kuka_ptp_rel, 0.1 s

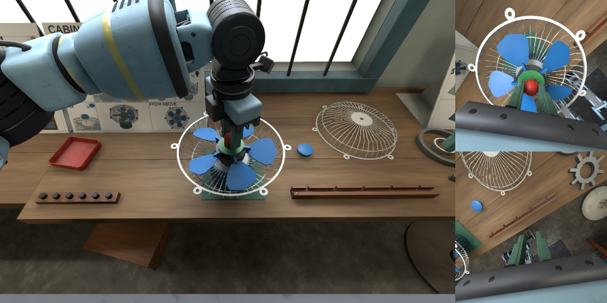R joints 152 75 -107 115 -77 99 59, 422 -393 996, 0 0 -100, -33 -94 0, 21. L joints 121 11 -84 89 91 -96 -162, 495 -7 935, 0 0 -100, -86 -50 0, 27. Torso joints 367. Base. Head 0 52. Camera 203 0 1261, 62 0 -79, 0 -100 0

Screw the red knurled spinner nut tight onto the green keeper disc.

L: GRIP(0.0)
